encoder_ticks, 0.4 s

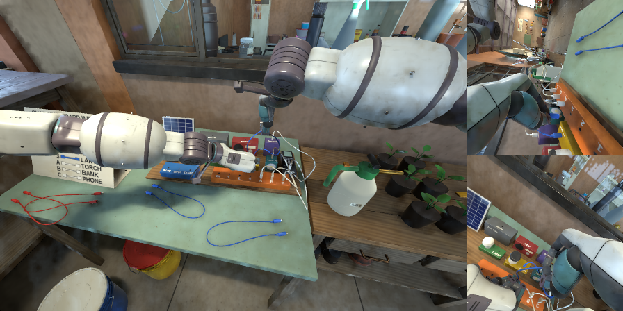R joints 124 37 -87 114 59 -86 78, 726 -24 270, 0 0 -100, 100 0 0, 0, tips 24 48 134, 28 64 136, 9 55 80. L joints 120 50 -112 116 50 -7 -22, 714 12 121, 69 -29 -67, 25 96 -16, 0, tips 21 -46 154, 25 -67 156, 9 -55 84. Torso joints 408. Base. Camera 229 12 587, 74 10 -66, 14 -99 0
3453,2465,1061,3349,2718,1071,2935,0,24,48,134,28,64,136,9,55,80,3418,2612,771,3364,2617,1963,1799,0,21,-46,154,25,-67,156,9,-55,84,408,0,0,2048

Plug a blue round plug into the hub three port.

3437,2465,1055,3354,2699,1076,2943,0,25,53,131,29,61,134,9,55,80,3412,2608,751,3349,2624,2000,1797,0,22,-56,152,26,-58,153,9,-54,83,408,0,0,2048
